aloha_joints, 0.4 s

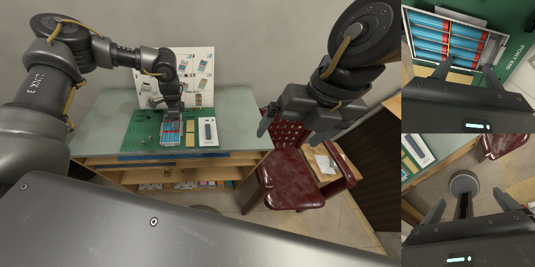R joints 152 21 -118 135 -46 39 -155, 336 -147 1171, 0 0 -100, 0 -100 0, 110. L joints 102 28 -116 100 -68 7 87, 524 219 921, -1 -1 -100, 97 26 -1, 71. Torso joints 745. Base. Camera 119 14 1431, 57 12 -81, 21 -98 0
[1.772, 0.482, -2.018, 1.754, -1.191, 0.127, 1.511, 0.64, 2.661, 0.371, -2.059, 2.362, -0.801, 0.680, -2.701, 1.00, 0.745, 0.000, 0.000, 0.000]

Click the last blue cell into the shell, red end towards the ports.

[1.795, 0.487, -2.006, 1.787, -1.209, 0.121, 1.538, 0.64, 2.666, 0.373, -2.056, 2.364, -0.800, 0.683, -2.698, 1.00, 0.745, 0.000, 0.000, 0.000]
